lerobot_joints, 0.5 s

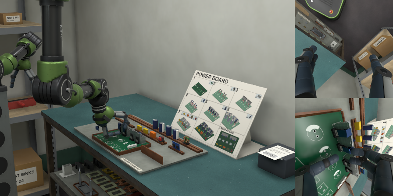R joints -24 -15 98 -4 -78 51, 433 -151 51, 66 -30 -69, 62 -30 72, 24, tips 0 -20 129, 12 24 130, -12 19 130. L joints 25 -12 120 -41 -100 -105, 321 412 175, 0 0 -100, -35 94 0, 126, tips 0 75 145, 12 -74 147, -12 -74 147. Torso joints 786. Base. Camera -685 -1256 654, 73 63 -28, 65 -76 0
{"right_j1.pos": -24.5, "right_j2.pos": -14.6, "right_j3.pos": 97.5, "right_j4.pos": -4.3, "right_j5.pos": -78.5, "right_j6.pos": 50.6, "right_grip.pos": 19, "right_thumb_x.pos": 0.0, "right_thumb_y.pos": -19.7, "right_thumb_z.pos": 129.1, "right_index_x.pos": 11.5, "right_index_y.pos": 24.5, "right_index_z.pos": 129.9, "right_middle_x.pos": -11.5, "right_middle_y.pos": 18.9, "right_middle_z.pos": 130.5, "left_j1.pos": 24.9, "left_j2.pos": -12.5, "left_j3.pos": 119.6, "left_j4.pos": -40.6, "left_j5.pos": -99.9, "left_j6.pos": -104.6, "left_grip.pos": 100, "left_thumb_x.pos": 0.0, "left_thumb_y.pos": 75.2, "left_thumb_z.pos": 145.4, "left_index_x.pos": 11.5, "left_index_y.pos": -74.1, "left_index_z.pos": 146.5, "left_middle_x.pos": -11.5, "left_middle_y.pos": -74.1, "left_middle_z.pos": 146.5, "t1.pos": 786.1, "forward.pos": 0.0, "left.pos": 0.0, "turn_left.pos": 0.0}

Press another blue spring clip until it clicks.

{"right_j1.pos": -24.3, "right_j2.pos": -15.7, "right_j3.pos": 101.7, "right_j4.pos": -4.9, "right_j5.pos": -82.7, "right_j6.pos": 46.1, "right_grip.pos": 19, "right_thumb_x.pos": 0.0, "right_thumb_y.pos": -23.7, "right_thumb_z.pos": 129.1, "right_index_x.pos": 11.5, "right_index_y.pos": 13.0, "right_index_z.pos": 131.4, "right_middle_x.pos": -11.5, "right_middle_y.pos": 22.9, "right_middle_z.pos": 130.5, "left_j1.pos": 25.0, "left_j2.pos": -12.5, "left_j3.pos": 119.8, "left_j4.pos": -40.6, "left_j5.pos": -100.0, "left_j6.pos": -104.7, "left_grip.pos": 100, "left_thumb_x.pos": 0.0, "left_thumb_y.pos": 75.2, "left_thumb_z.pos": 145.4, "left_index_x.pos": 11.5, "left_index_y.pos": -74.1, "left_index_z.pos": 146.5, "left_middle_x.pos": -11.5, "left_middle_y.pos": -74.1, "left_middle_z.pos": 146.5, "t1.pos": 785.5, "forward.pos": 0.1, "left.pos": 0.0, "turn_left.pos": 0.0}
